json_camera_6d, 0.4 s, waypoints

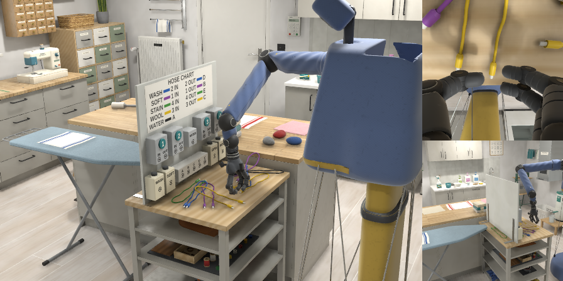R 136 256 2602, 15 96 24, 58 -28 76, 26, tips 0 -25 159, 15 24 160, -15 24 160. Base. Camera 1134, -2 -95 -32
{"arm": {"position": [0.136, 0.256, 2.602], "rotation": [-0.799, -0.026, 0.600, 0.582, -0.281, 0.763], "gripper": 0.026, "thumb": [0.000, -0.025, 0.159], "index": [0.015, 0.024, 0.160], "middle": [-0.015, 0.024, 0.160]}, "base": [0.000, 0.000, 0.000]}

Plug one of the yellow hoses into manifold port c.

{"arm": {"position": [0.138, 0.307, 2.617], "rotation": [-0.792, -0.036, 0.610, 0.594, -0.281, 0.754], "gripper": 0.026, "thumb": [0.000, -0.025, 0.159], "index": [0.015, 0.024, 0.160], "middle": [-0.015, 0.024, 0.160]}, "base": [0.000, 0.000, -0.001]}
